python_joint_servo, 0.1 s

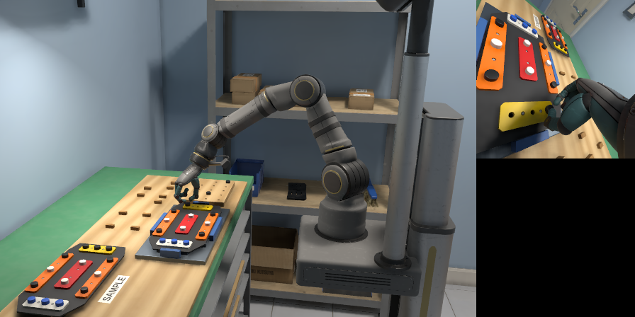R joints 42 26 32 104 30 38 -81, 515 -22 53, 0 0 -100, 72 70 0, 3, tips 15 27 91, 15 50 92, 5 37 62. Torso joints 496. Base. Camera 155 1283 608, 15 -94 -30, -99 -16 1
arm.servo_j([0.739, 0.449, 0.563, 1.809, 0.522, 0.661, -1.408])
arm.gripper.move(0.003)
arm.move_thumb(0.015, 0.027, 0.091)
arm.move_index(0.015, 0.050, 0.092)
arm.move_middle(0.005, 0.037, 0.062)
torso.move(0.496)
base.move(0.000, 0.000, 0.000)

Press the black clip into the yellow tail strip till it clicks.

arm.servo_j([0.740, 0.451, 0.563, 1.811, 0.523, 0.658, -1.410])
arm.gripper.move(0.000)
arm.move_thumb(0.015, 0.029, 0.091)
arm.move_index(0.016, 0.045, 0.092)
arm.move_middle(0.005, 0.037, 0.063)
